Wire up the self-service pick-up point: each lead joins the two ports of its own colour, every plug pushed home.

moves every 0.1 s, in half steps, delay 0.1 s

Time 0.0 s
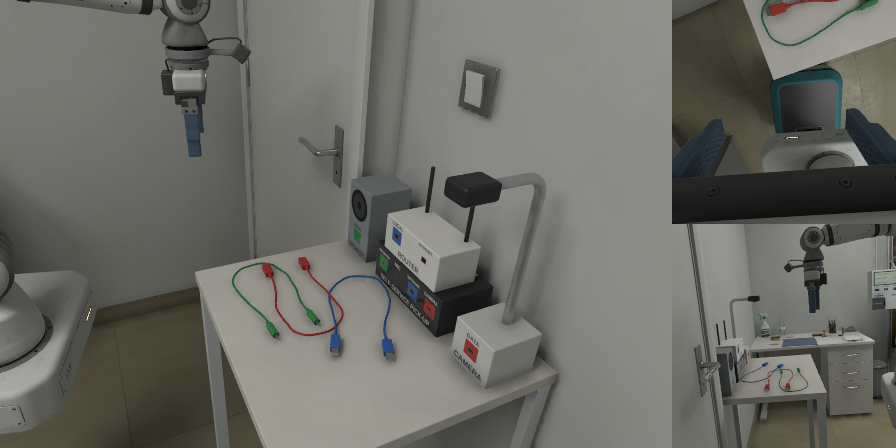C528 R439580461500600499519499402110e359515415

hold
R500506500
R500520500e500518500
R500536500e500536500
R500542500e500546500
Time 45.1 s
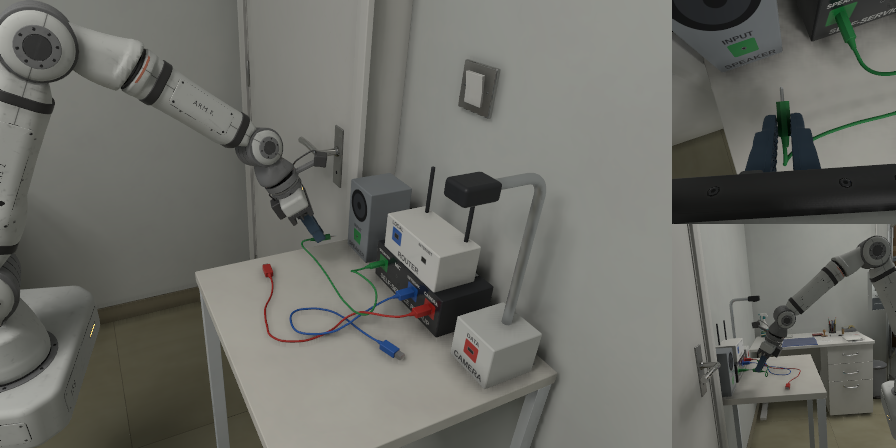C528 R495635476550586512523500403011e396534434

R511528522500472497500
R508522511499482498500
R504512505500492500500
hold
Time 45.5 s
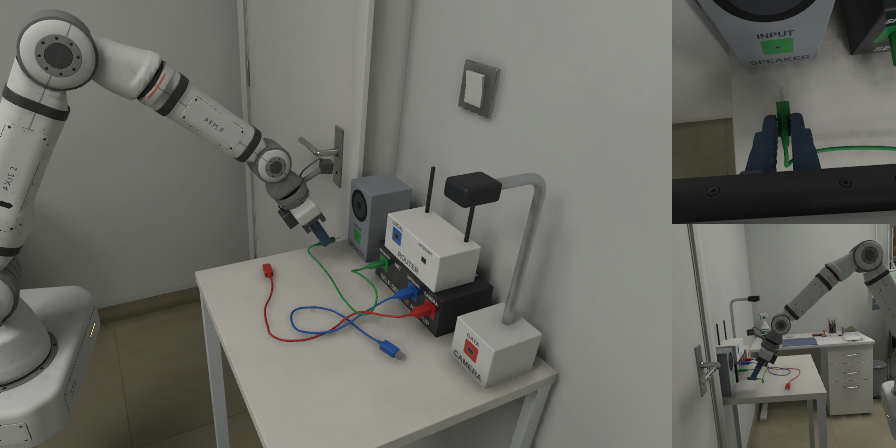C528 R498641482547586522543500409011e401537436

hold
hold
hold
hold
R508500504496500505500
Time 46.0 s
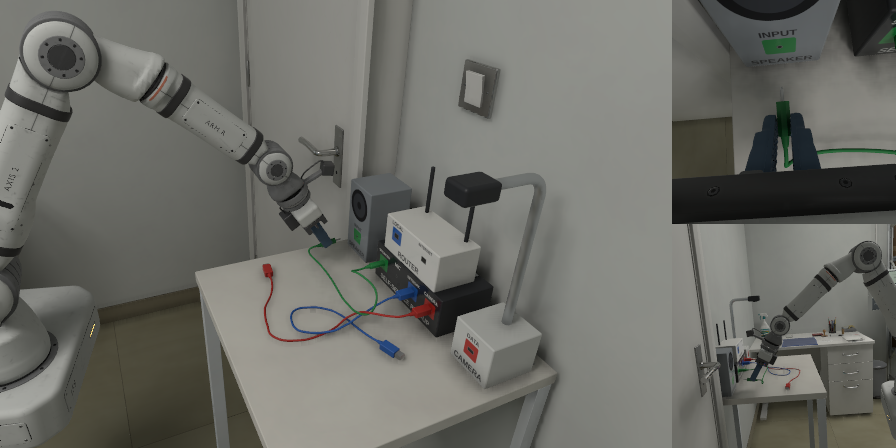C528 R498641482546586522543500410011e401537436

R516498508496500511500
R523498510494500512500
R526498511494500509500
R524498512
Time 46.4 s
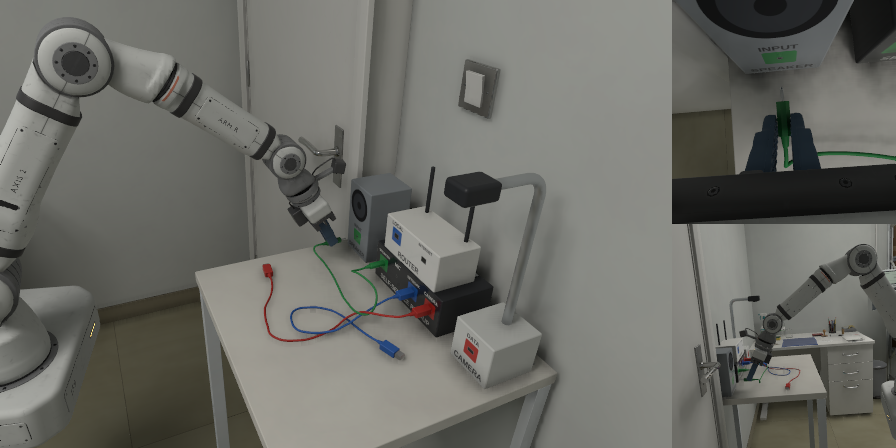C528 R502641483541589519543500410011e405539438

R520500510
R519500508
R519500508
R520500510
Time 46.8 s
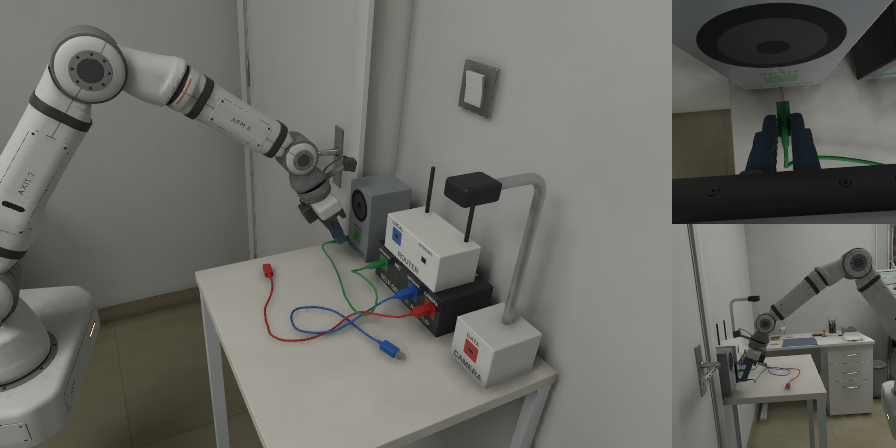C528 R506641485540590518543499410011e409542440

R521498511
R524498512
R528500514
hold
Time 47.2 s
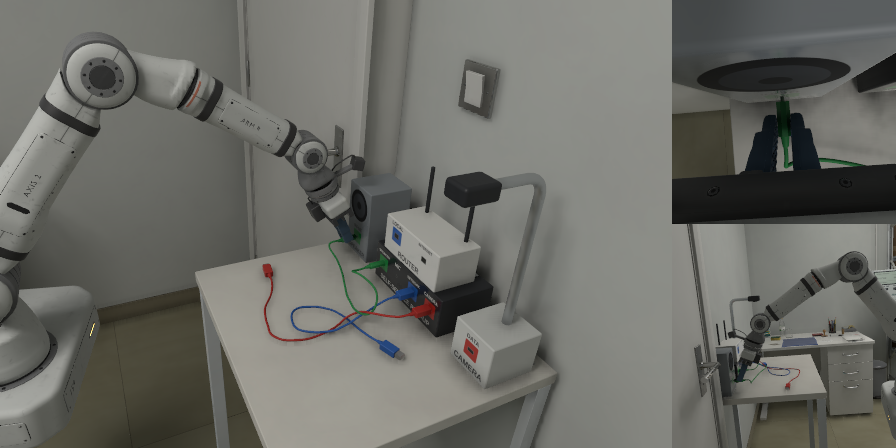C528 R509641487538591518543499410011e412545441

R521498511
hold
hold
R505498504
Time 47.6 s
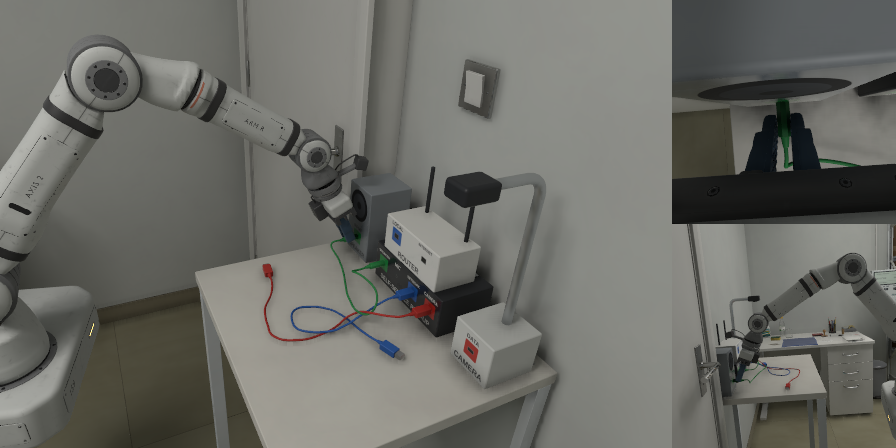C528 R510641487537591517543499410011e413546442

R497498500
hold
hold
R497500500501498502524
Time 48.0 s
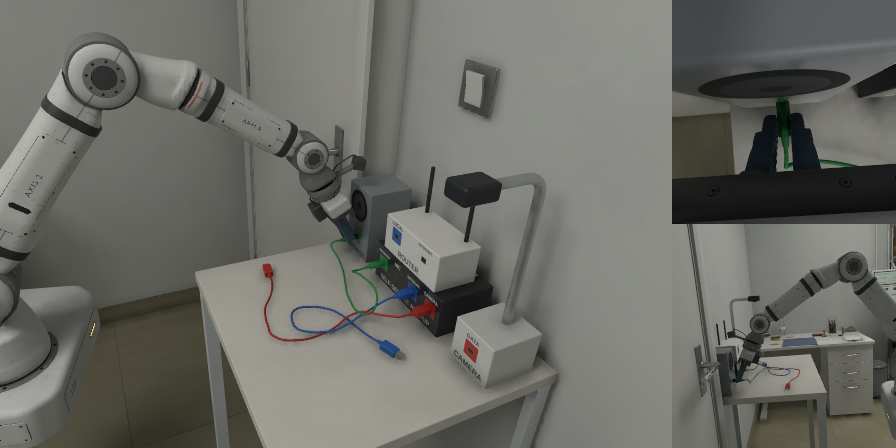C528 R510641487540590518543499410011e412545441

hold
R497500500500500500500
hold
hold
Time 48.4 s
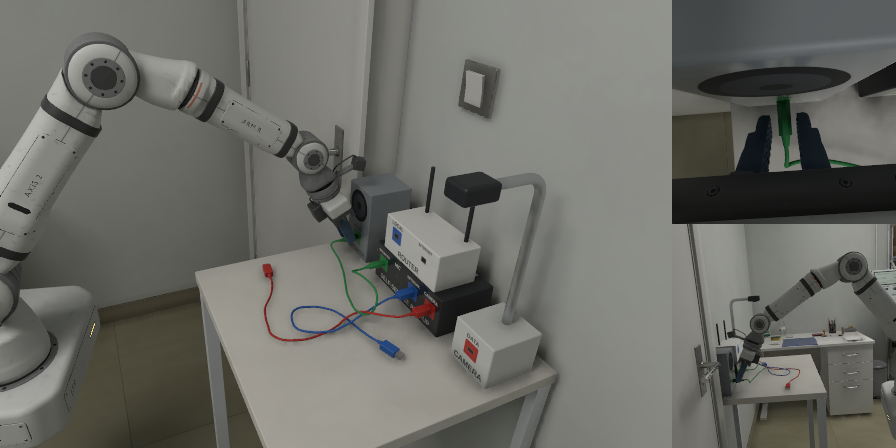C528 R510641487539590519544500410026e412545441

hold
hold
hold
R487484492
R475470484500504500500
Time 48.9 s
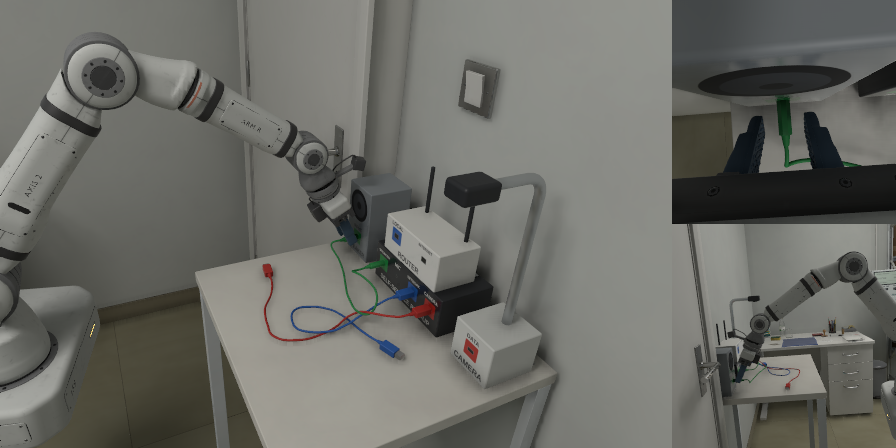C528 R510641487539590519544500410035e412545441

R477462460502518499500
R488470438502530499500
R503482425500538497500
R511492422499540498500
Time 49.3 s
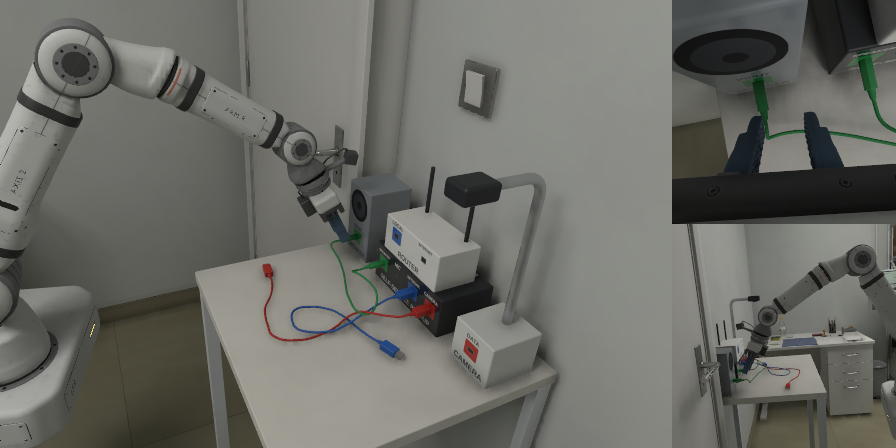C528 R506634478543589513530500405035e406540437

R515498421499540498500
R518500418500540497500
R519500420500540497500
R521502421499540498500
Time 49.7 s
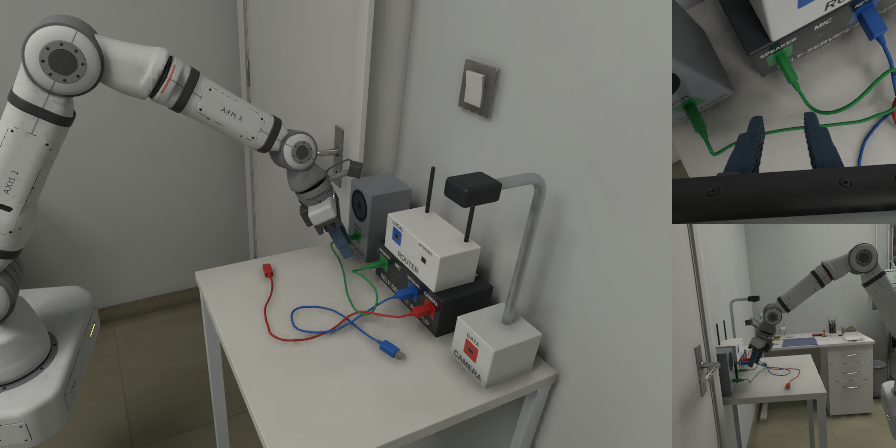C528 R509634463546589502504500400035e404538433

R521502421499538498500
R519504420499538498500
R521504421500540497500
R522506423499540498500
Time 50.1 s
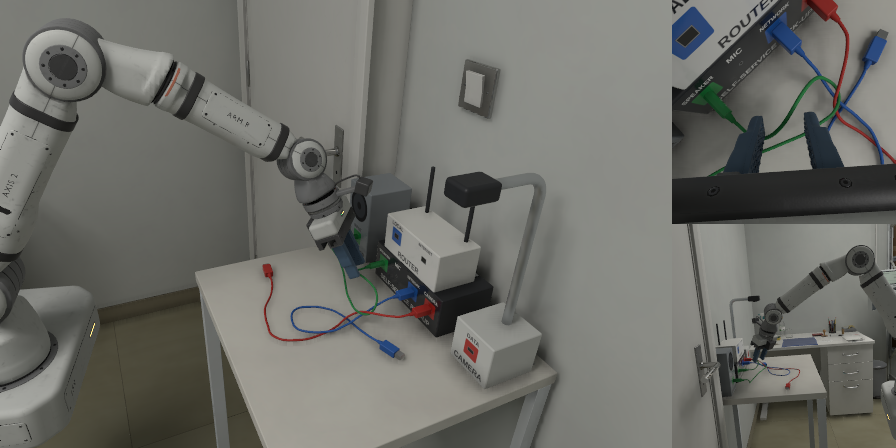C528 R514635444545588487473500404035e407539430

R523506422499540498500
R521508421498540497500
R519508423498538497500
R517508429499534498500
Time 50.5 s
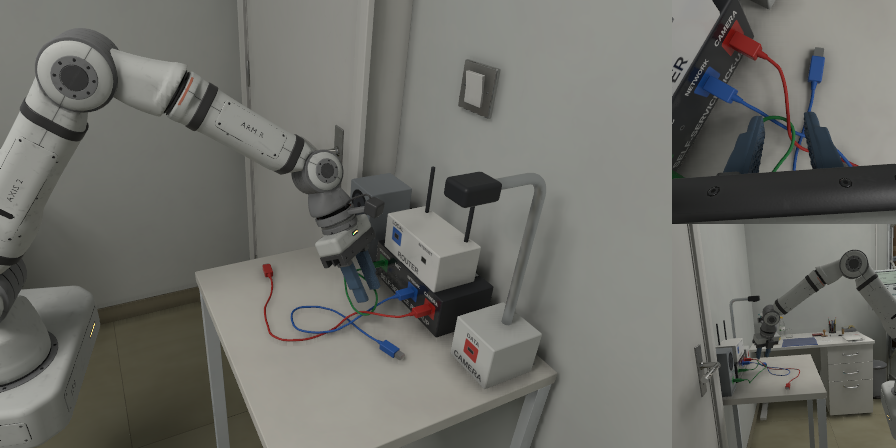C528 R518636427541587474446500416035e412541427

R515508443499526498500
R509506463499518498500
R504502482
R501500494
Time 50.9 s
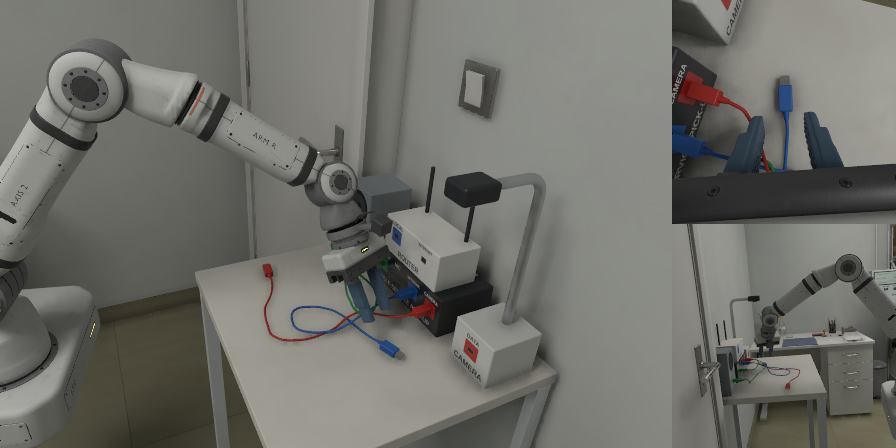C528 R521638417537587466432500427035e417544424

hold
hold
R503510498500502500500
R508522491
R516540485498504501500
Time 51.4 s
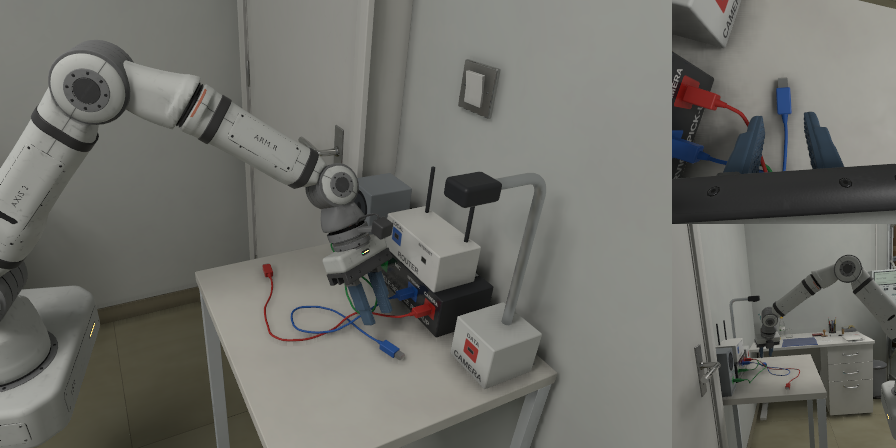C528 R521639416537587466432500427035e417545424

R519548483
R519546483500502500500
R515536486
R510524490
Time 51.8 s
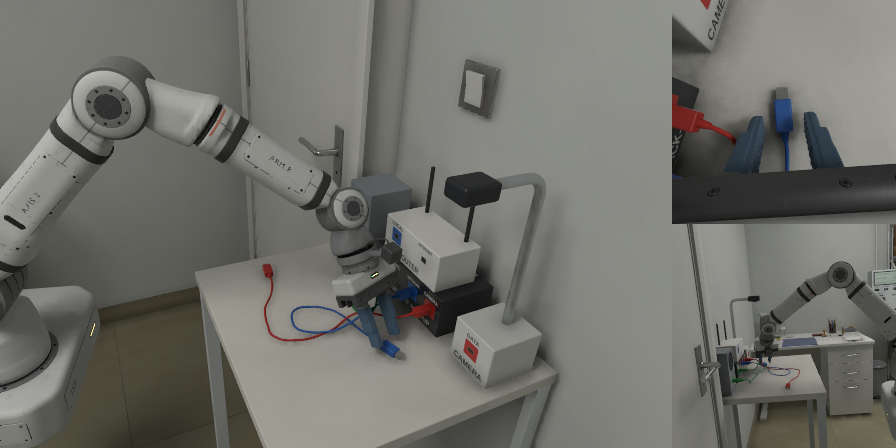C528 R525648413535587465430500428035e423550424

R506514495
R502506496
hold
hold
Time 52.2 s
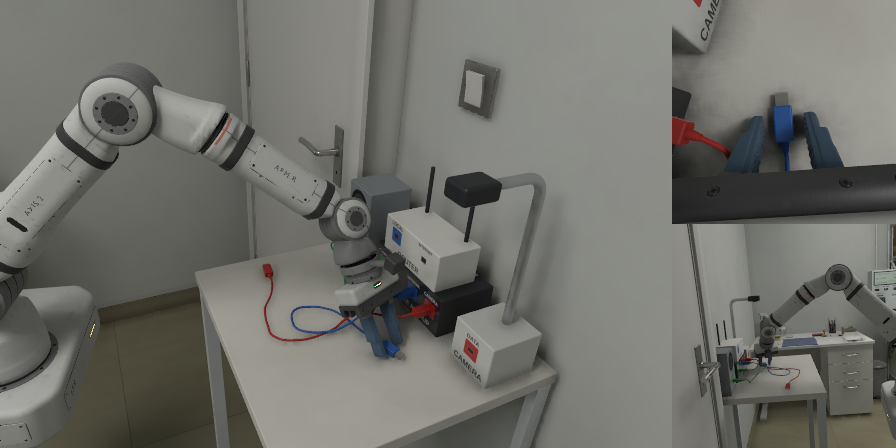C528 R526651412536587465430500428035e426552423

R500500500500502500465
hold
R500500500500500500500
hold
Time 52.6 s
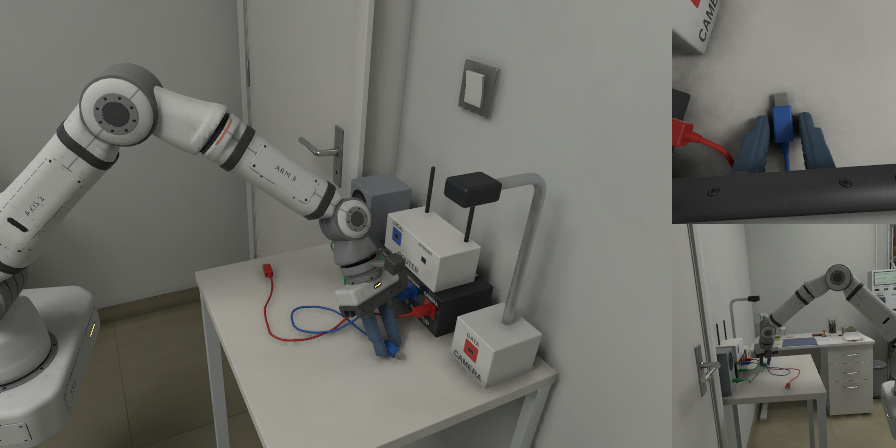C528 R526651411535587465430500429022e426552423

R500498500
hold
hold
hold
R494484499500494500500
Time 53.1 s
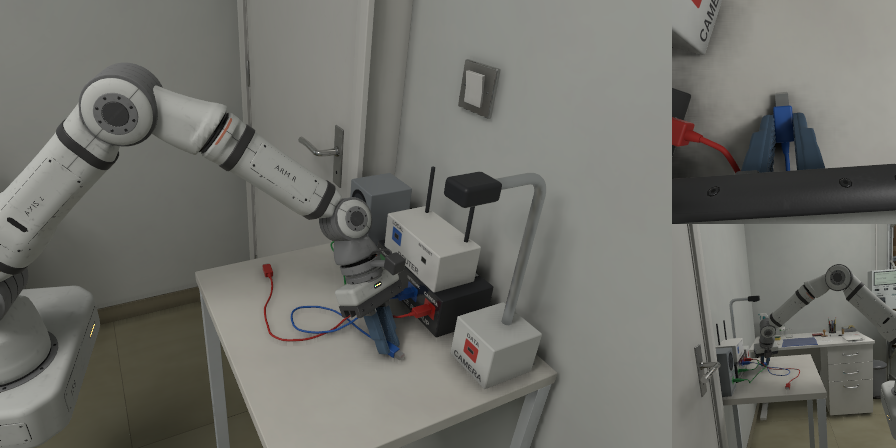C528 R526651412535587465430500429016e426552423

R489466498500488500500
R478450501500478500500
R469446506500468500500
R464444515500462500500
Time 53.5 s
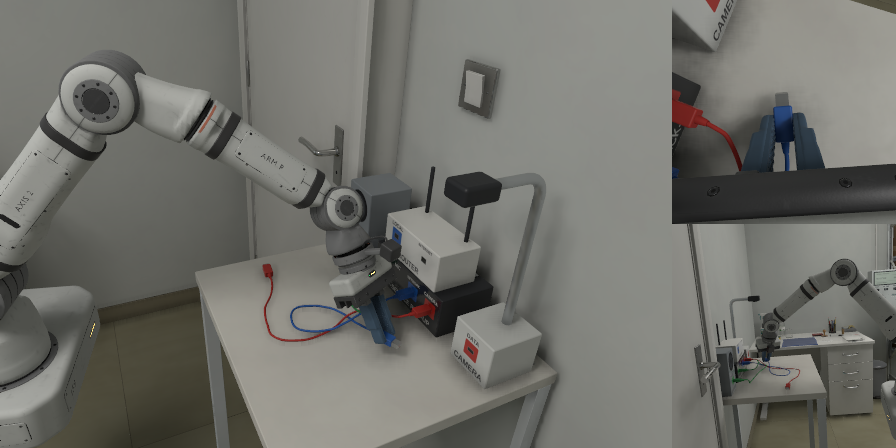C528 R523644412539587469439500421016e421547422

R461446522500460500500
R462450529500460500500
R464454535500462500500
R465456539500462500500
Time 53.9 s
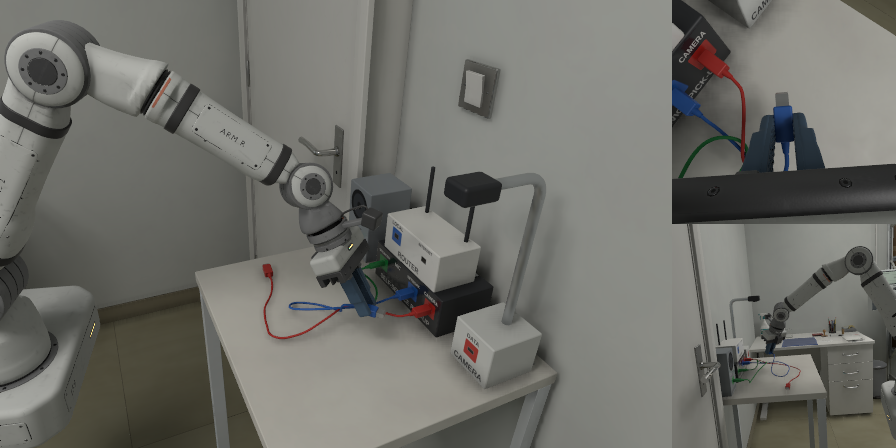C528 R515633417547586482464500407016e408538420

R467460543500460500500
R471460547500460500500
R474464552500462500500
R478468557500462500500
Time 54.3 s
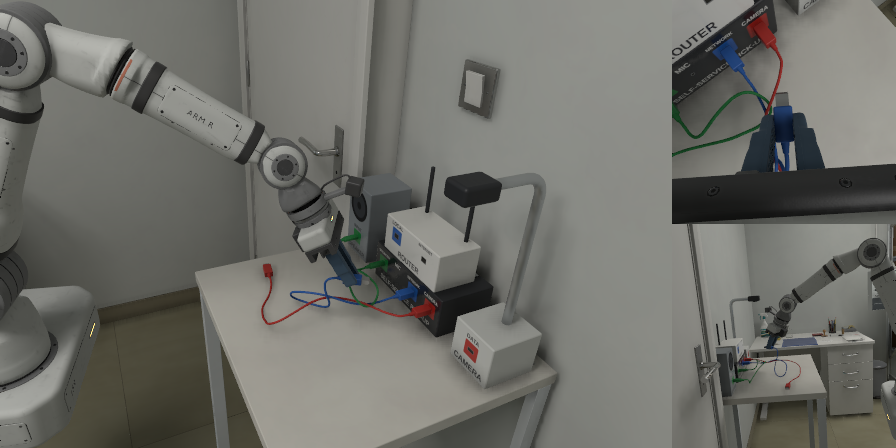C528 R509624426550586495492500400016e397533420

R485472559500460500500
R498480564500460500500
R511488564500460500500
R525500556500462500500
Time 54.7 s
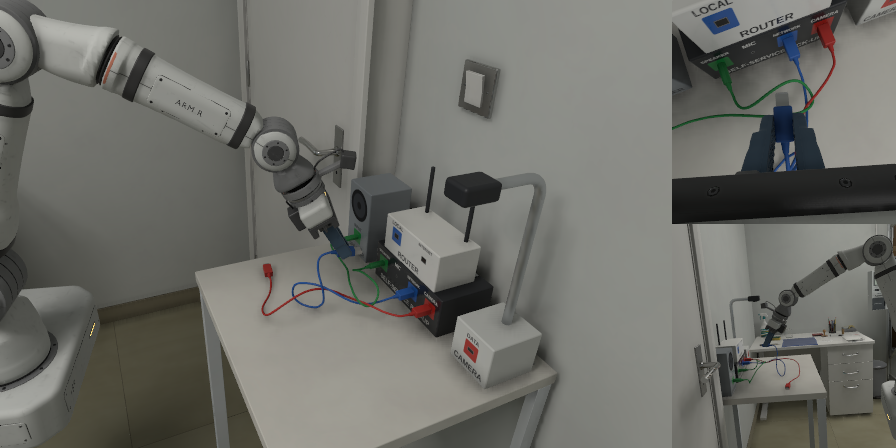C528 R507619439550586510520499402016e392531420

R535506546502464499500
R535510533502474499500
R527510519500482500500
hold
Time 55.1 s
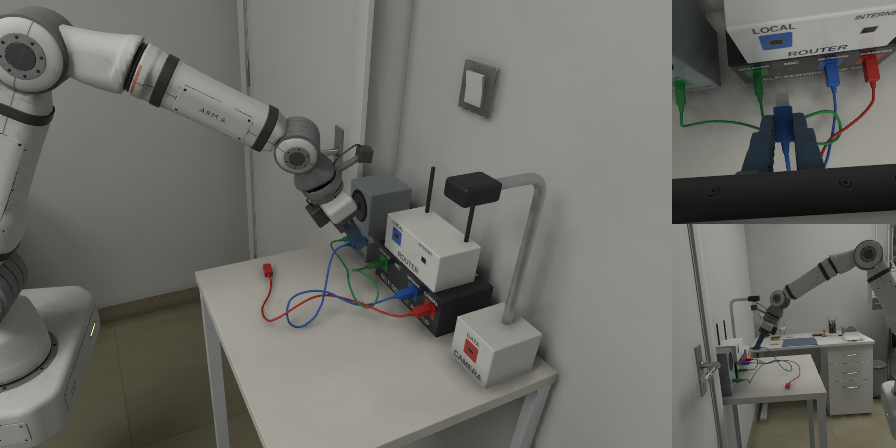C528 R514621448546586521541500409016e400534422

hold
hold
R500500500
hold
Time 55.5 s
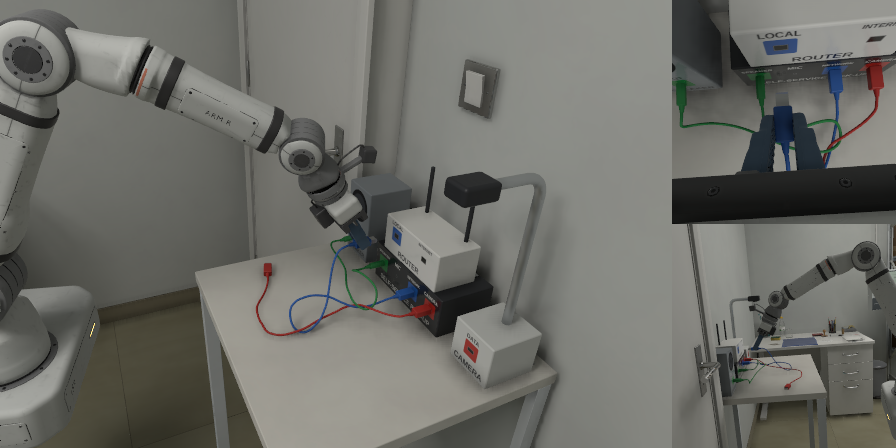C528 R514621448546586522544500410016e402535422

R504500502
R514500505
R523500507
R528500511
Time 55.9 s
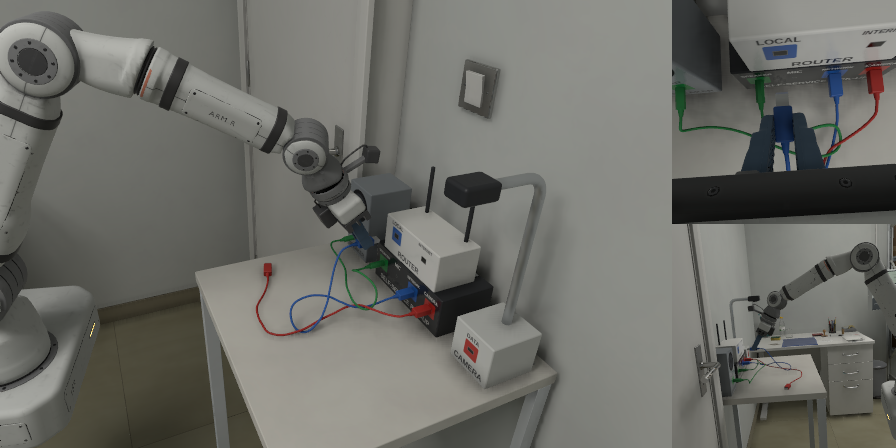C528 R516621449546586522543500410016e403536423

R527498512502500499500
R524500512
R520500510
R517500509
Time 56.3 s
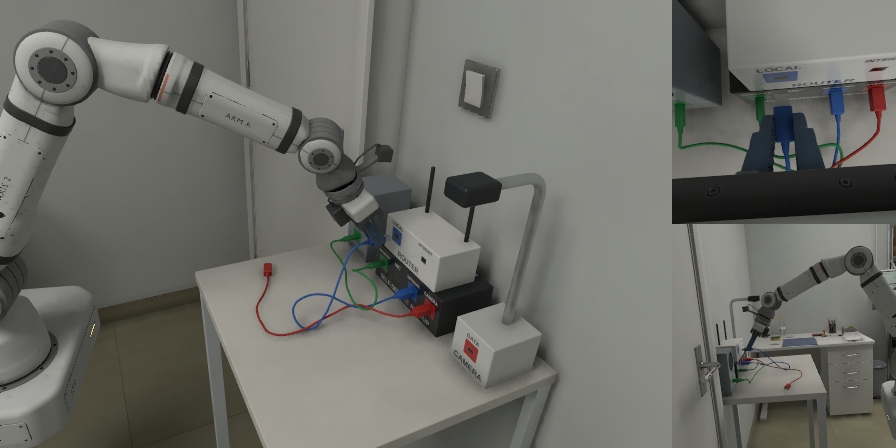C528 R521621451546586522543500410016e408539424

R517498509
R520498510
R523500510
R524498512
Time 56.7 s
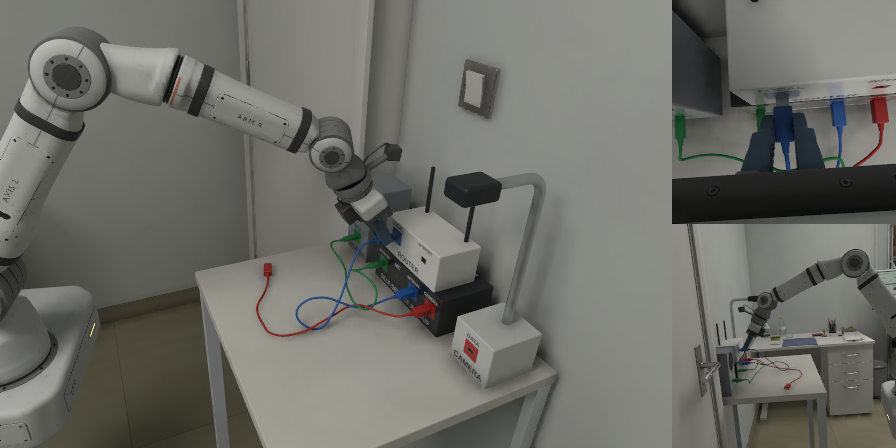C528 R526621453546586522543500410016e411541425

R521498511
hold
hold
hold
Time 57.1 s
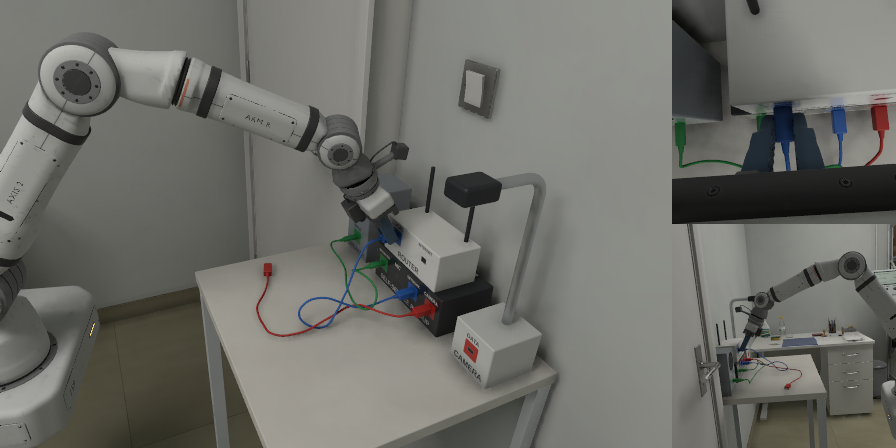C528 R528621454545587522543500410016e414543426

R504500502
R499500498
R497500500
hold
hold
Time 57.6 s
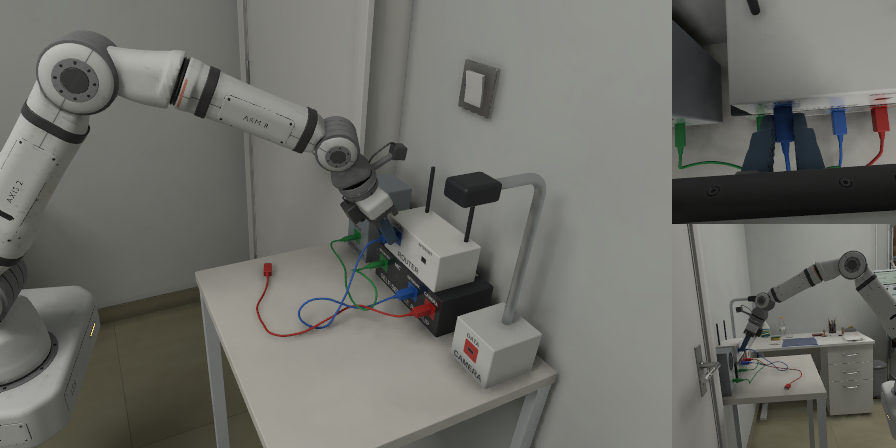C528 R528621454546586522543500410016e413542425

R497498500500500500519
hold
hold
hold
hold
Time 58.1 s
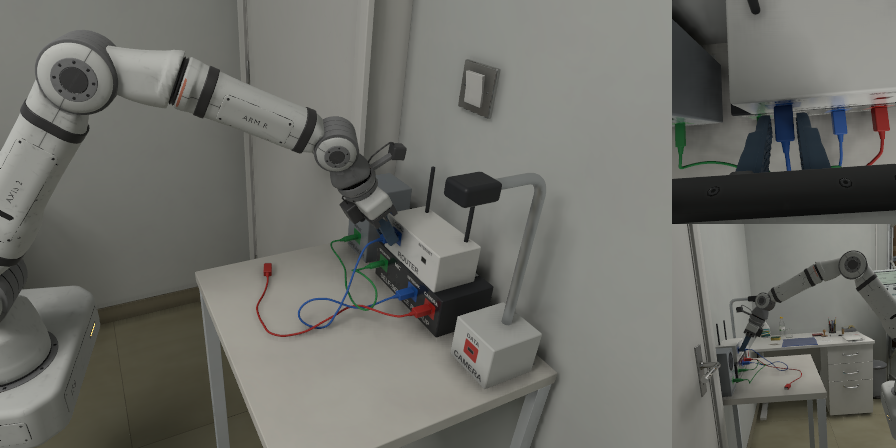C528 R527621454546586522543500410026e413542425

hold
hold
hold
R488486494
R476472488500496500500
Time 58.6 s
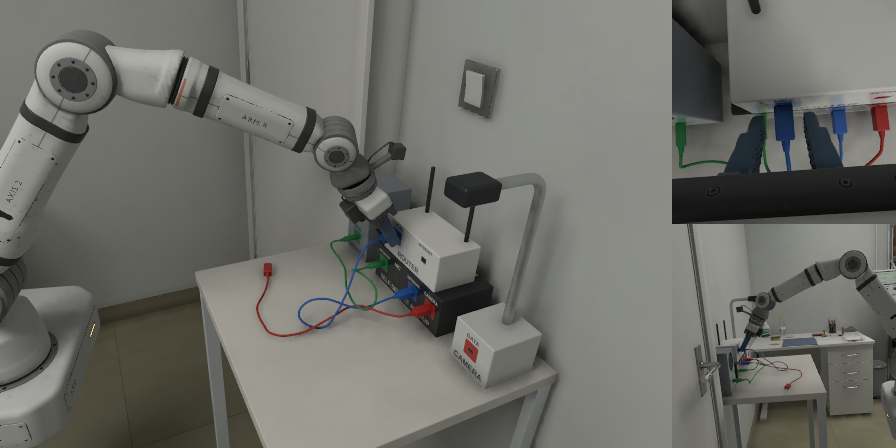C528 R527621454546586522543500410035e413542425

R465460487500484500500
R460462490498470501500
R456470496500462500500
R450482498500462500500
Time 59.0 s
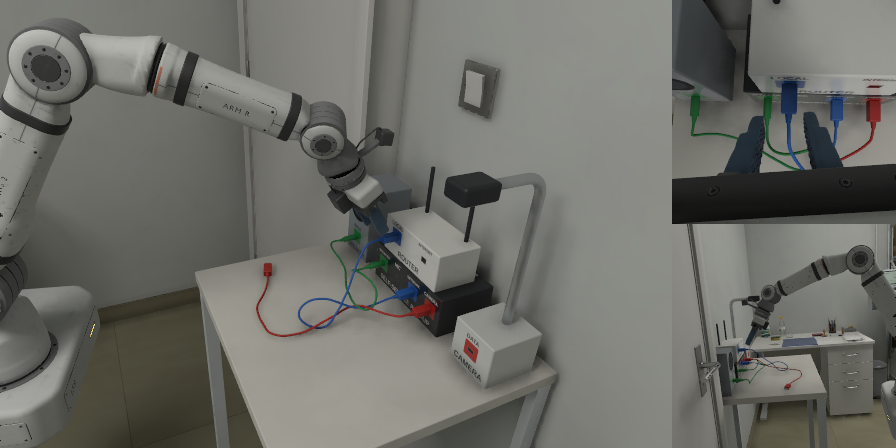C528 R520613452542586528556500417035e407538423

R447494500500462500500
R447500503500462500500
R447506503498462501500
R447510503498462501500
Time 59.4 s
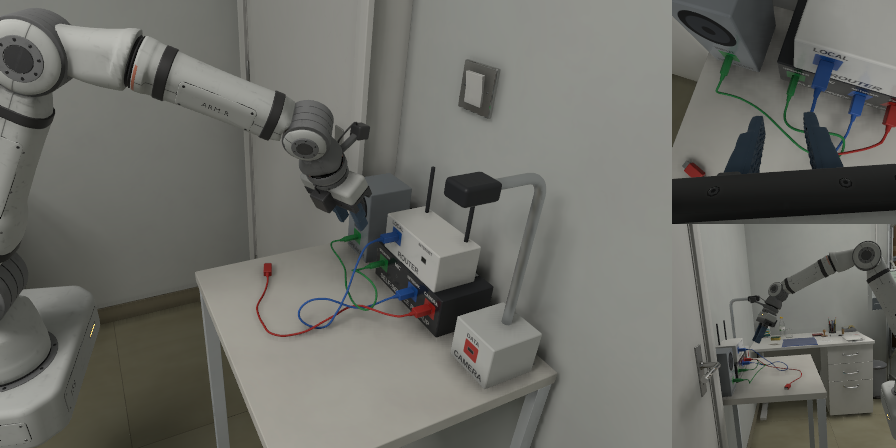C528 R509612452533586539577500436035e401535420

R448512504500462500500
R448514504500462500500
R450514503498462501500
R450516503498462501500
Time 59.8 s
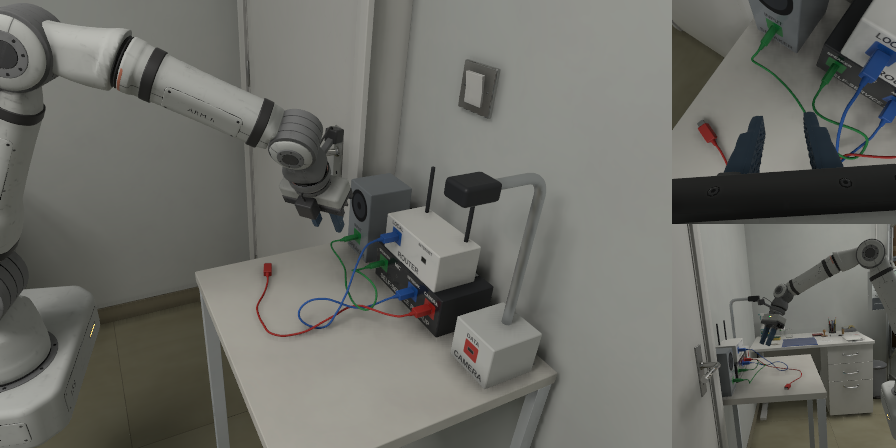C528 R498615453521586546591499460035e398533419

R451520505500462500500
R451522505500462500500
R451524505498462501500
R452524504498462501500
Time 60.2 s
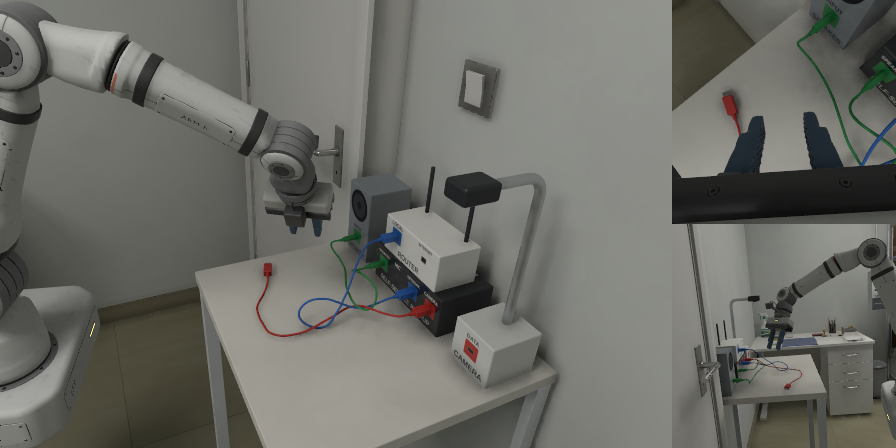C528 R487619454507586550599499486035e397533418

R452526504500462500500
R455528504500462500500
R458528504498464501500
R462528503498468501500
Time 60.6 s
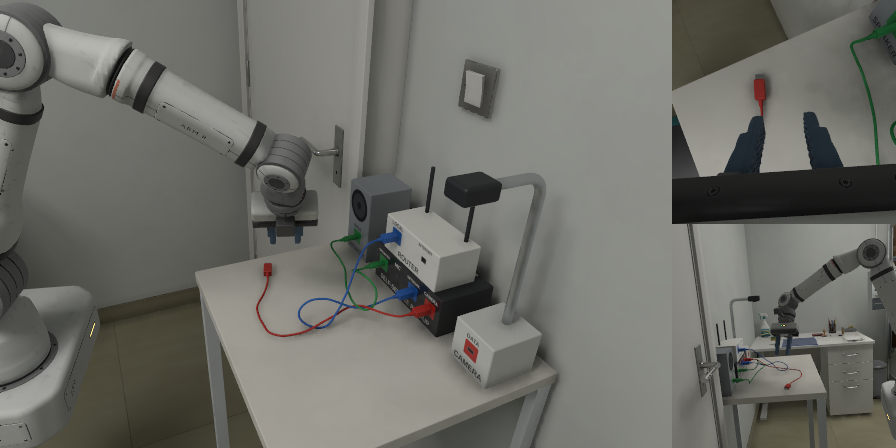C528 R477625455493586550599499514035e397533419

R471524502500474500500
R480518500500484500500
R490510500500492500500
hold
